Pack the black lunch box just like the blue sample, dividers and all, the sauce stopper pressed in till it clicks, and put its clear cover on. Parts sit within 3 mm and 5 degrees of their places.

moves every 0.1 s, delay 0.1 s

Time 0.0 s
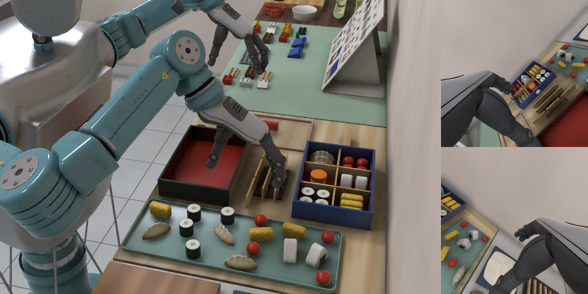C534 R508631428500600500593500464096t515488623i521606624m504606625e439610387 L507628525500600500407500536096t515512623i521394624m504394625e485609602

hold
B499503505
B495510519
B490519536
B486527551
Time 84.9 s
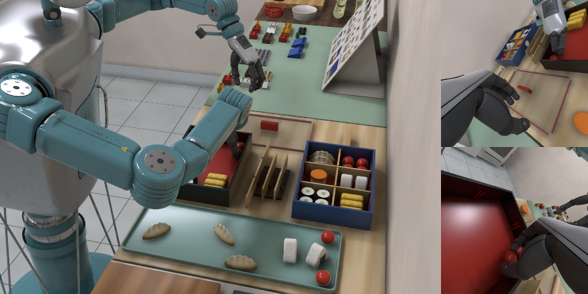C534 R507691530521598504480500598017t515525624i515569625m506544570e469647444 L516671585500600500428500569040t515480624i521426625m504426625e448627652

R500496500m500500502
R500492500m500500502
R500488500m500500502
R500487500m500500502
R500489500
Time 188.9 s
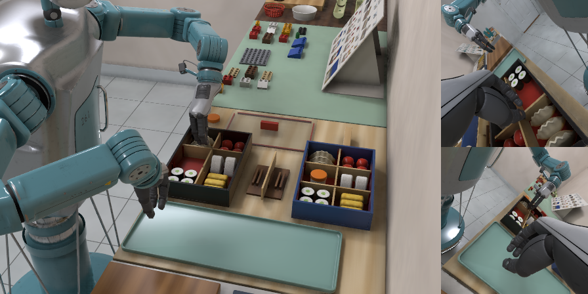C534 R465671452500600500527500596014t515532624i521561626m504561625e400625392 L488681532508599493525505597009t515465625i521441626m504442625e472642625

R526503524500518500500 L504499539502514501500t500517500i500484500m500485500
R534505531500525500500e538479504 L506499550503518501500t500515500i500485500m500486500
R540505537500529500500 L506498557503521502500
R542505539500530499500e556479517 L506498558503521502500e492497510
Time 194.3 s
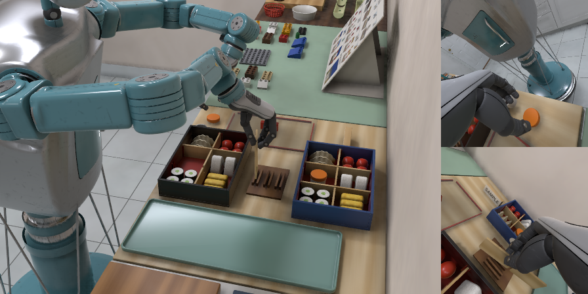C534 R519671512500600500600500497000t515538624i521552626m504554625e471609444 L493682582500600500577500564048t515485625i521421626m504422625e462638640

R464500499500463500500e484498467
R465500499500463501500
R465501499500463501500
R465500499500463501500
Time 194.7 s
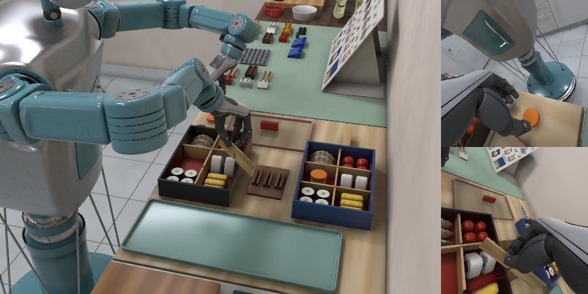C534 R503672512501600500587500550000t515538624i521552626m504554625e464609430 L493682582500600500577500564048t515485625i521421626m504422625e462638640

R466500499500464501500 L499500500
R470500499500467501500e490499487
R475500499500472501500
R480501500500478501500
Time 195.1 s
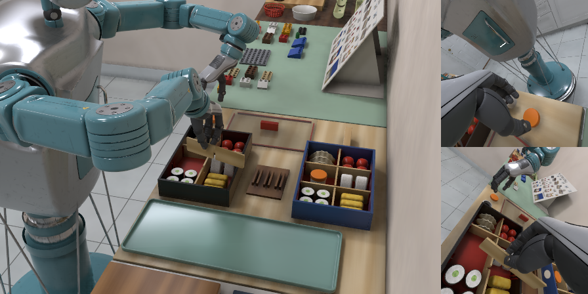C534 R489672511501600500550500587000t515538624i521552626m504554625e459610421 L493682582500600500577500564048t515485625i521421626m504422625e462638640

R485504500500485501500
R492506500500492500500
R497506500500497500500
hold
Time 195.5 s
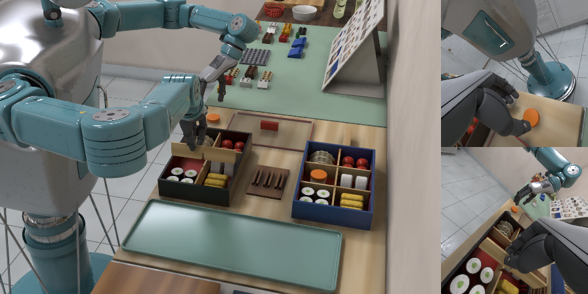C534 R482673511500600500528500596000t515538624i521552626m504554625e458611420 L493682582500600500577500564048t515485625i521421626m504422625e462638640

R501501500500500501500
hold
R500500500
R500501499501500499500
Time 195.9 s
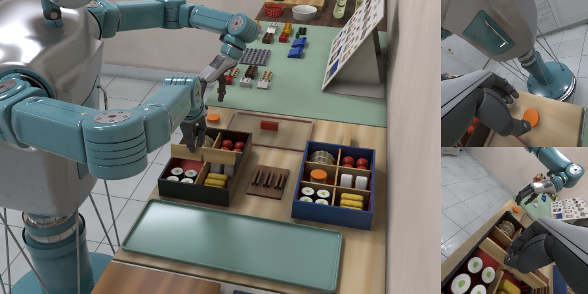C534 R482674511500600500527500596000t515538624i521552626m504554625e458612420 L493682582500600500577500564048t515485625i521421626m504422625e462638640

R500501498505501499500
R500503498506502499500
R501505499505501499500
R501507500
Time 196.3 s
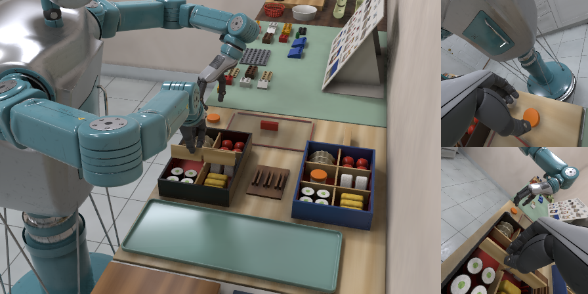C534 R482674511501600505529495596000t515538624i521552626m504554625e456614417 L493682581500600500577500564048t515485625i521421626m504422625e462638640

R500509500
R500510500
R500510500
R500508500
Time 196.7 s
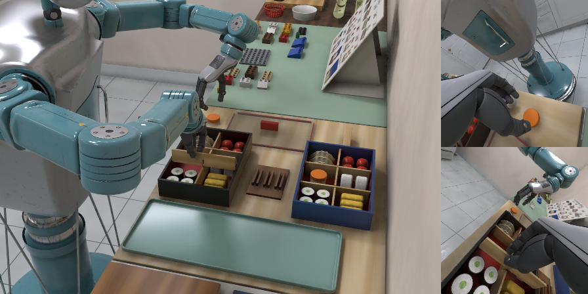C534 R483678511501600507529493596000t515538624i521552626m504554625e456617417 L493682582500600500577500564048t515485625i521421626m504422625e462638640

R500504500
hold
hold
R500500500
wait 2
R500502500e500498500
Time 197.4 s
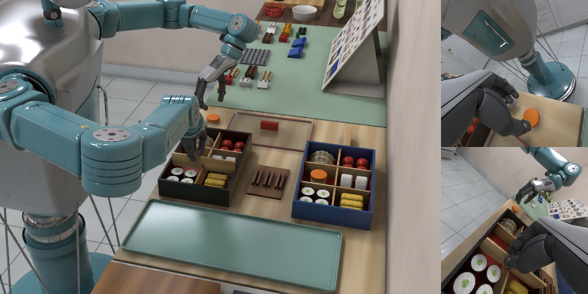C534 R483680511501600507529493596000t515538624i521552626m504554625e456618417 L493682582500600500577500564048t515485625i521421626m504422625e462638640

R500504500501501500500e500499500
R500506500
R500508499
R500508500
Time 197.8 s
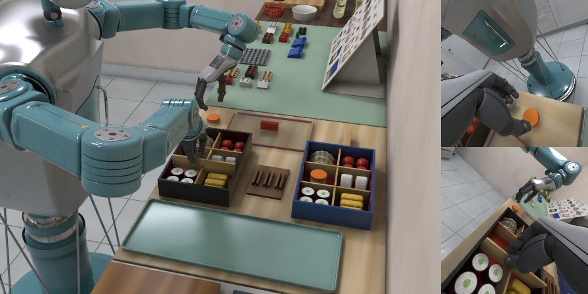C534 R483682511501600508530492595000t515538624i521552626m504554625e456618417 L493682582500600500577500564048t515485625i521421626m504422625e462638640

R500508500 L500500500
R500506500
R500504500t500506498i500496498m500498499
R500502500t500502500i500498500m500499500
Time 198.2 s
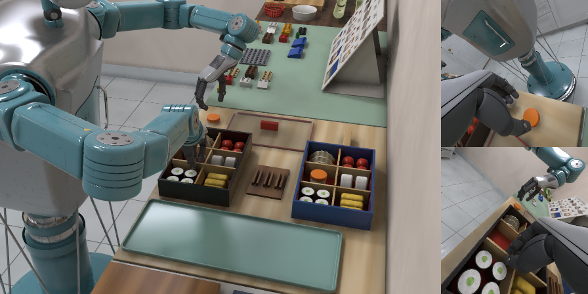C534 R483685511501600508530492595000t515538624i521552626m504554625e457620417 L493682582500600500577500564048t515485625i521421626m504422625e462638640

Rt500499500i500501500m500501500
Rt500499500i500501500
Rt500498499i500502499m500502499
Ri500504500m500503500
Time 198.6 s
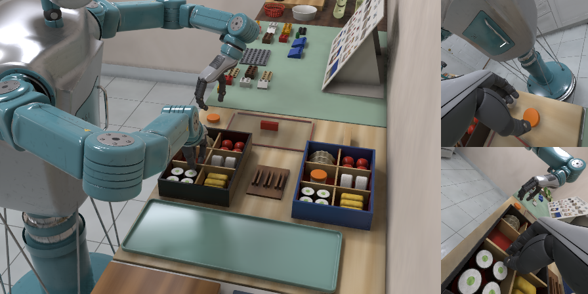C534 R483685511501600508530492595003t515536624i521552626m504554625e457620417 L493682582500600500577500564048t515485625i521421626m504422625e462638640

Ri500505500m500502500
Ri500507499
R500499500i500508499
R500495500t500500501i500508500m500501500
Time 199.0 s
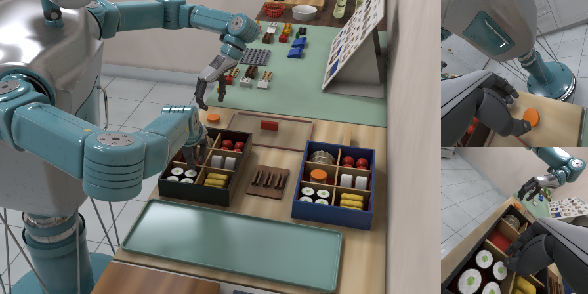C534 R483685511501600508530492595006t515535623i521555626m504557625e457620417 L493682581500600500577500564048t515485625i521421626m504422625e462638640

R500490500t500501501i500503500
R500489500i500499500
R500491500
R500495500
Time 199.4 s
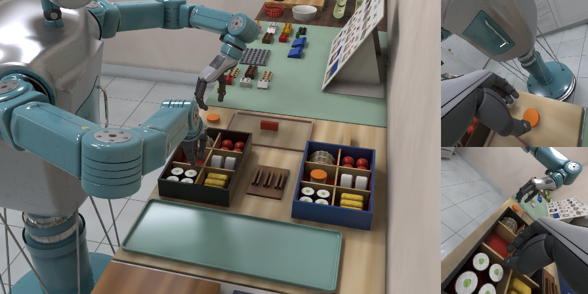C534 R482682511501600508530492595008t515536624i521559626m504558625e456619417 L493682581500600500577500564048t515485625i521421626m504422625e462638640

R500498500
hold
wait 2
R500493500 L501507500
R499486498 L501515501
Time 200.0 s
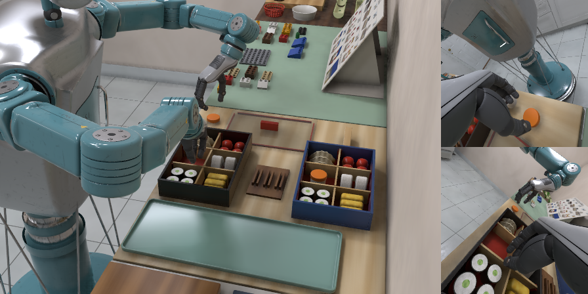C534 R483681511501600508530492595007t515536624i521558626m504558625e456618417 L493682581500600500577500564048t515485625i521421626m504422625e462638640

R497483490499499500500 L501522501
R494484479 L500525500500501499500e499506499
R489489464499499500500 L500520500
R485495452498499501500e457503465 L500512500t500495500i500504500m500503500
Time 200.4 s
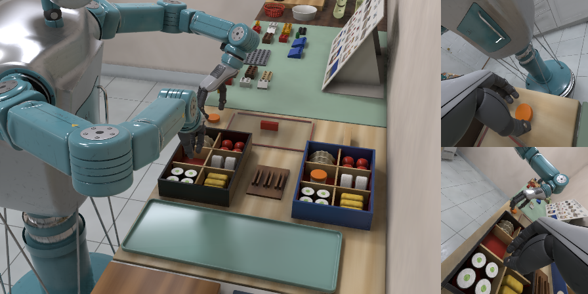C534 R481674506502600507529493595007t515536624i521558626m504558625e452615413 L493691582500600500577500564048t515485625i521421626m504422625e461641640

R483497445498499501500e449506466 L500506500t500493500i500506500m500505500
R483498443497498501500e445508469 Lt500493500i500506500m500505500
R483498442497498501500e444510475 Lt500494500i500507500m500505500
R483498443497498501500e443512480 Lt500495500i500507500m500505500
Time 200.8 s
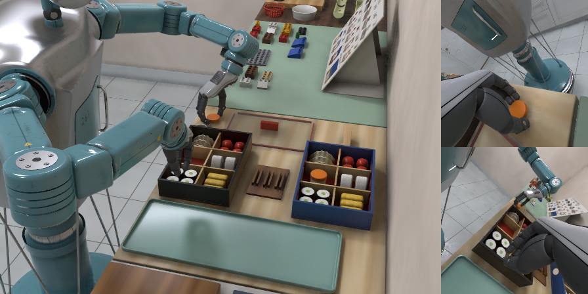C534 R474672484501600505527495596007t515536624i521558626m504558625e431618399 L493694582500600500577500564038t515479625i521426626m504426625e461642640

R483498447497498501500e448511486 Lt500495500i500507500m500505500
R485498452 Lt501493498i500506498m500502499
R488499461498499501500 Lt502479494i499513496m500505498
R492499469498499501500 Lt503467488i499520493m501509496
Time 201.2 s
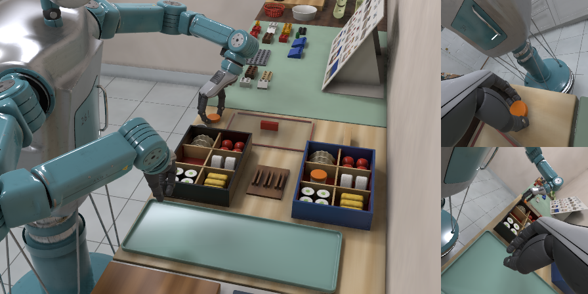C534 R467671462501600502525498597007t515536624i521558626m504558625e408622392 L493694582500600500577500564032t515477625i522431626m504430626e461642640

R495499479 Lt504465486i499522492m501511496
R496500487 Li499524492m501513496
R498500494
R500500498 Lt504467487
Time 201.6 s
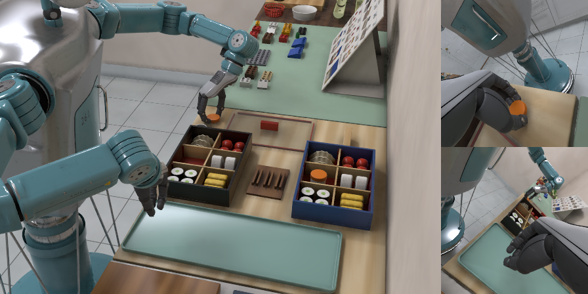C534 R464671452500600500524499597007t515536624i521558626m504558625e400624392 L493694582500600500577500564028t515473624i523432625m504429625e461642640

Li497523492
hold
hold
L500494499t504469489i498521493m500512496
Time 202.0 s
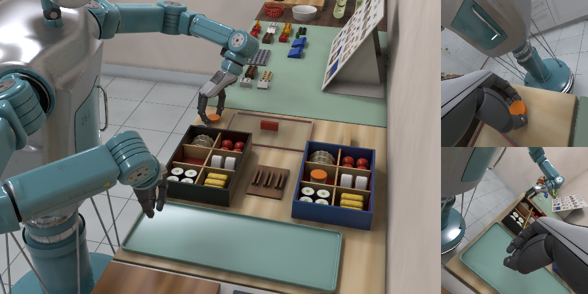C534 R464671451500600500524500597007t515536624i521558626m504558625e400624392 L493694582500600500577500564028t515474624i522432626m504429625e461642640

L500487499t504471489i499520493m500511496
L499481498500502500500
L497479495500505500500m501511496
L493485485500512500500t503474491i498518494m501510496
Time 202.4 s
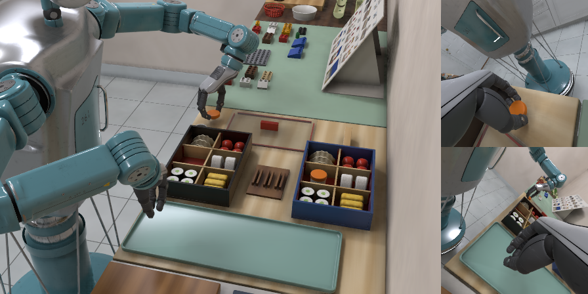C534 R464671451500600500524500597007t515536624i521558626m504558625e400624392 L493689581500600500578500563028t515474624i522432626m503429625e462640640

L489493476500519501500t502476492i498516495m501509497
L488498471500523501500
L488500471500523500500
L489500475500520500500
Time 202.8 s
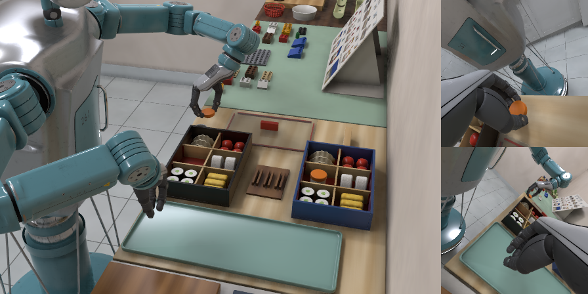C534 R464671451500600500524500597007t515536624i521558626m504558625e400624392 L489685573500600500591500542029t515474624i521432626m503430625e468640632

L491500481500515500500t503472491i499519494m501510497e513499481
L495501488500510500500
L497502494500505500500
L499502497500502500500t503472490
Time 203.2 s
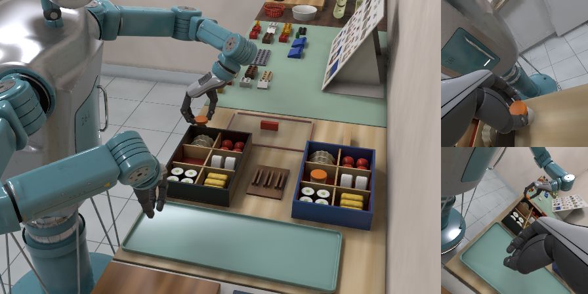C534 R464671451500600500524500597007t515536624i521558626m504558625e400625392 L485685564500600500598500519029t515474624i522432626m504430625e473641624

hold
L500501500
hold
hold
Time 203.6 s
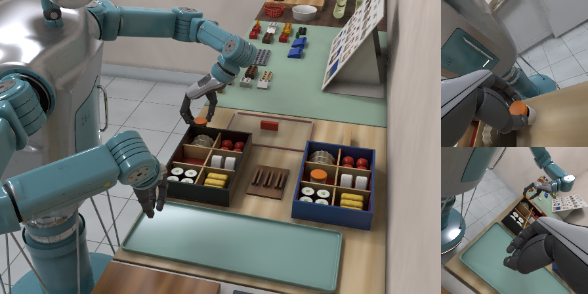C534 R464671451500600500524500597007t515536624i521558626m504558625e400625392 L485686563500600500598500517029t515474624i522432626m504430625e474641623

hold
L500502501499500500500
L500504501498500500500
L500505501
L501505500
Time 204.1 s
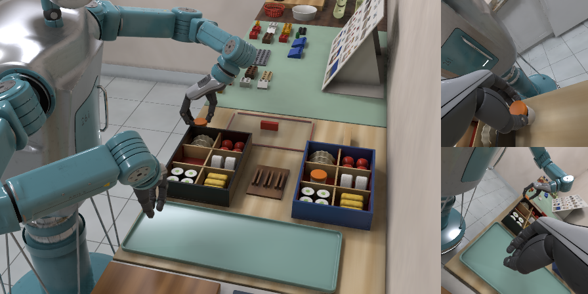C534 R464671451500600500524500597007t515536624i521558626m504558625e400625392 L485687564500600499598500517028t515474624i522432626m504430625e473642624

L501505499
L500504499
hold
hold
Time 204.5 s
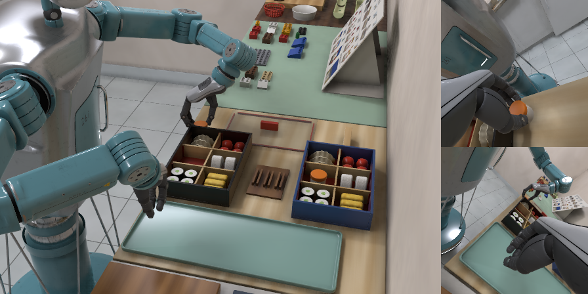C534 R464671451500600500524500597007t515536624i521558626m504558625e400625392 L485689563500600498598500517028t515474624i522432626m504430625e473642624

hold
L500503501
L500505501
L500508500t503471489i499520493m501511496
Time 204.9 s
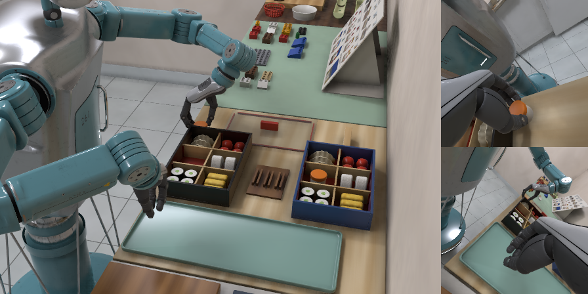C534 R464671451500600500524500597007t515536624i521558626m504558625e400625392 L485689563500600498598500517029t515474624i522432626m504430625e473643624

L500511500t503468488i498522493m501512496
L500512500t503466487i498523492m501513496
L500513501m501512497
hold
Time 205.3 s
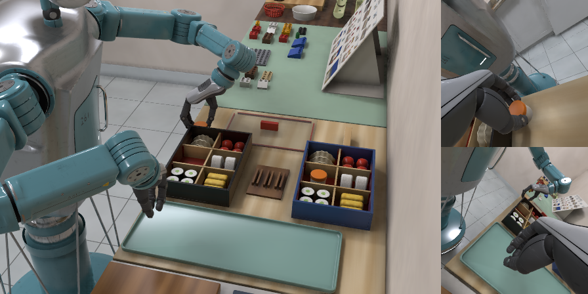C534 R464671451500600500524500597007t515536624i521558626m504558625e400625392 L485690564500600498598500517028t515475624i521433625m504430625e473643624

hold
L500509500
L500504500
L500499500
L500495500
L500492500
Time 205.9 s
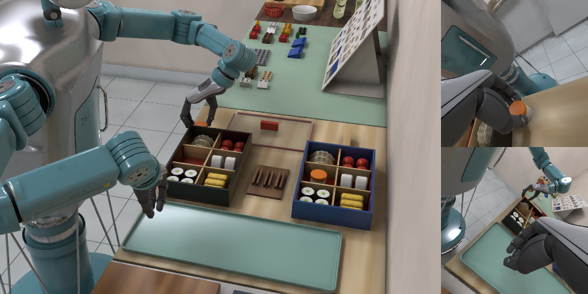C534 R464671451500600500524500597007t515536624i521558626m504558625e400625392 L485689564500600498598500517028t515474624i521433625m504430625e473643624

L500491500t504472490i499518494m501510496
Lt503475492i499516495m501509497
hold
hold
